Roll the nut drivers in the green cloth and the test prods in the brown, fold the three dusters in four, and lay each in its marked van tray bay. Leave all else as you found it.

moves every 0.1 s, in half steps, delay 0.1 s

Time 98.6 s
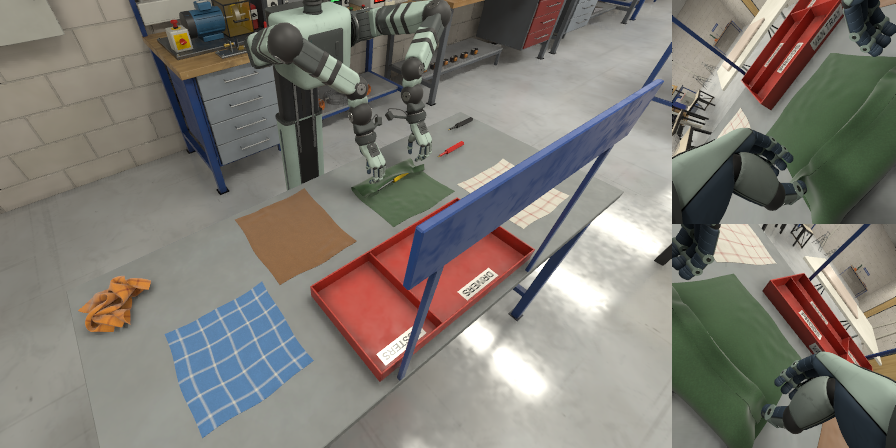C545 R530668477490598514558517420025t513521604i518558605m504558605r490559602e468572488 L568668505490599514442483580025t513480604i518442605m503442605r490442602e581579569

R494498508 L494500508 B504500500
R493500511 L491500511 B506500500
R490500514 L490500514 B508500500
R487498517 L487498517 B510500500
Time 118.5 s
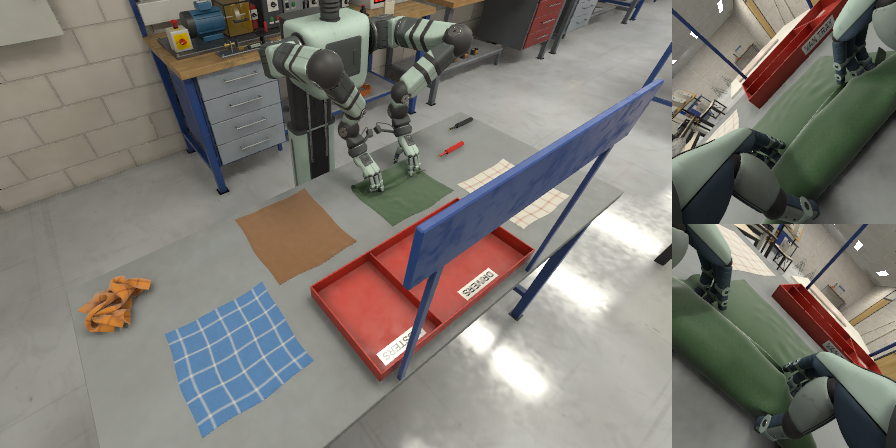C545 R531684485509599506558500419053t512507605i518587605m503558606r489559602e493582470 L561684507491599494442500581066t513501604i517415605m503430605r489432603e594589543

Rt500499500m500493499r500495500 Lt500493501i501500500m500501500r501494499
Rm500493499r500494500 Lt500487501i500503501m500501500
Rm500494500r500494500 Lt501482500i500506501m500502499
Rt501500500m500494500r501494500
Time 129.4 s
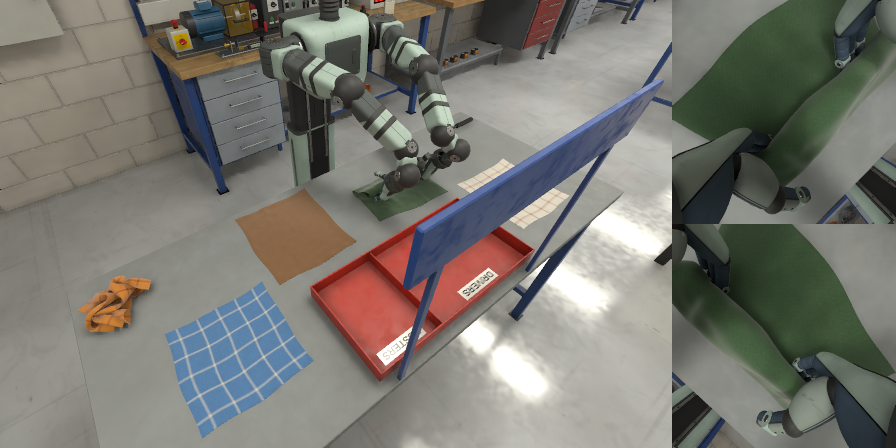C545 R534677479452521585512598482040t513513605i518566605m504564605r490567602e508601480 L565677501434521572487402517038t512487605i518434605m503437605r489434602e568605526

Lm500488500
Rr500498500
Rm500508500 Lm500487500
hold
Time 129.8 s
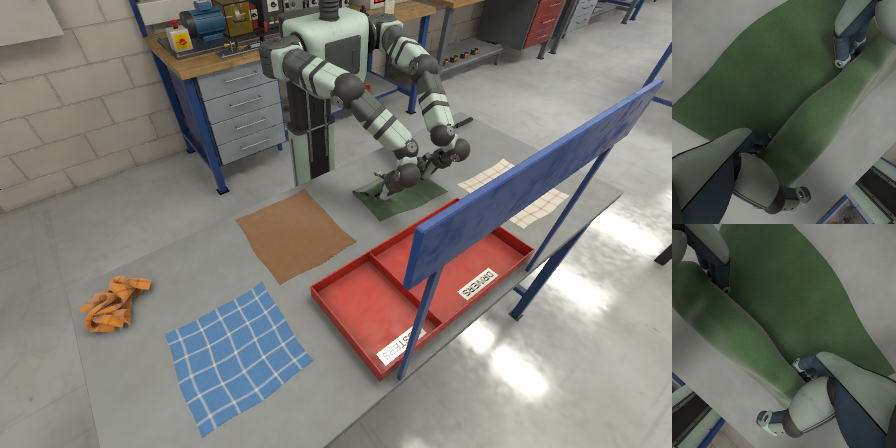C545 R534677479452521585512598482040t513513605i517566605m504565605r489567602e508601480 L565677501434521572487402517038t512487605i518435605m503436605r489434602e568605526

Li499500501
Rm500508500r500500499 Lm500487499
hold
Rm500508500r501501500
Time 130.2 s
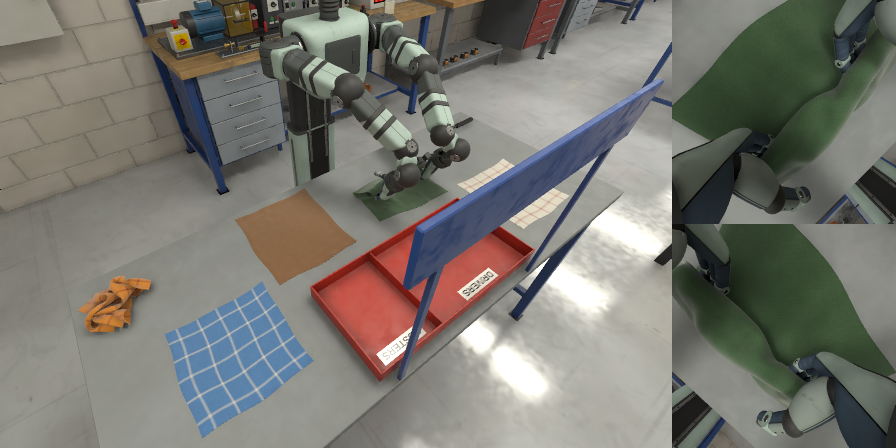C545 R534677479452521585512598482040t513513605i517566605m503565605r489565602e508601480 L565677501434521572487402517039t512487605i518435605m503435605r489434602e568605526

hold
R497504497i500499500 L505506503
R491504492502500499500 L510508505
R488506489 L514508510
R486506488 L516508512
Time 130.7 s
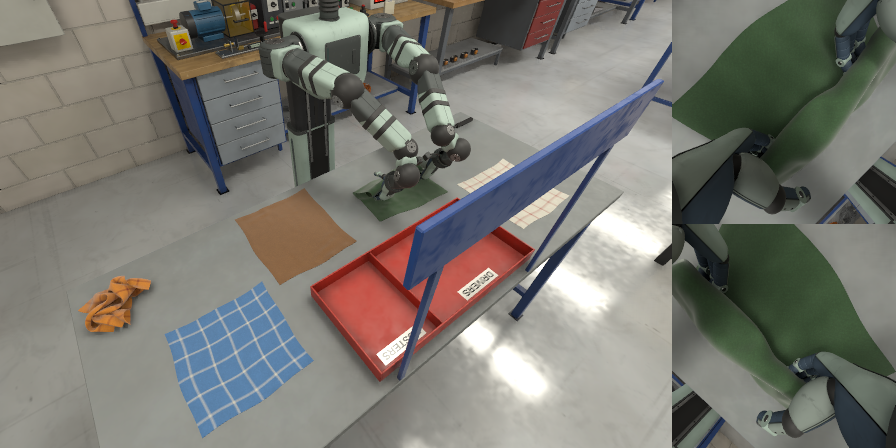C545 R534677478451521585513598483041t513513605i517566605m504566605r490567602e508601480 L566677501435521573488402517040t512487605i517435606m504434605r489434602e568605526

R484506488i501498499m498507500 L519510513
R484506488m498507500 L519510515
R484506488 L519510515m497489500
R484508490 L518510515504500501500i501500500
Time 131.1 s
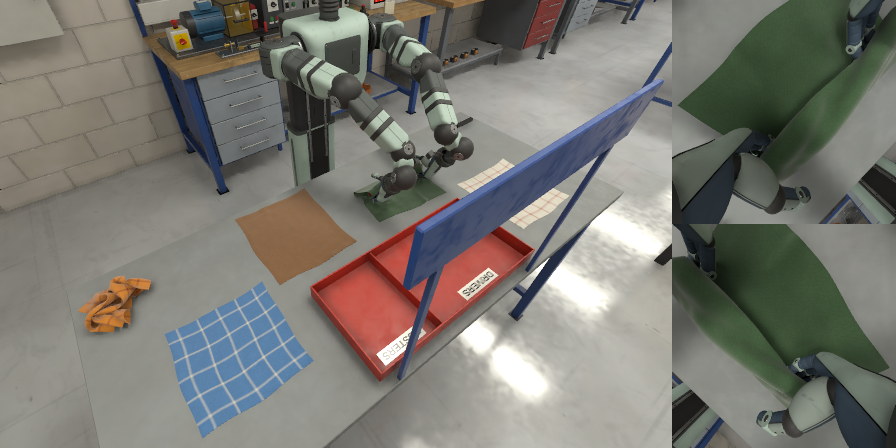C545 R531677476451522585514598483040t513513605i518565605m505566606r490567602e506600478 L569677503435522573488402519040t512487605i517435606m506434605r489434602e571604526

R484508488i499500500m497507499 L518512515m496489500
R481508487m497507499 L518512515m496490499
R479508488 L518512517m495491499
R481508487i500500501 L518512517
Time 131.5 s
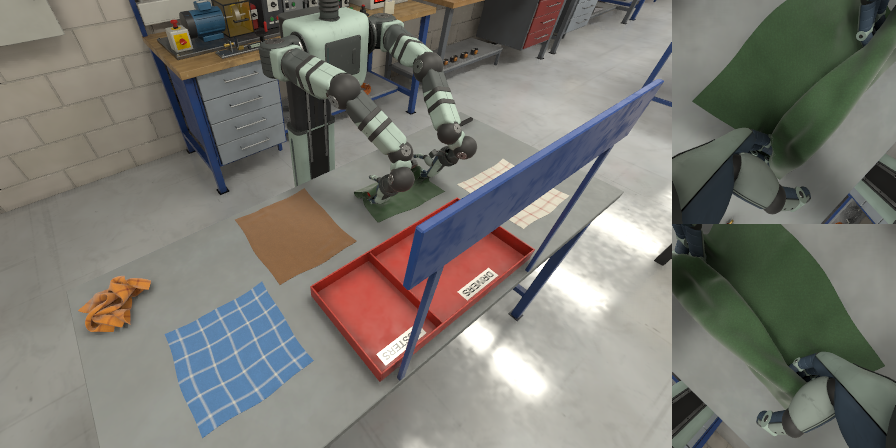C545 R529677474451522584514597483040t513513605i518565605m505565605r490567602e505599477 L572677504436522573488403519040t512487605i518435606m506433606r489434602e572604527

R482508489m496509500 L516512516i499500500m495491499
Rm496509500 Lm494491499
Lm494491499
R493508498m495509500
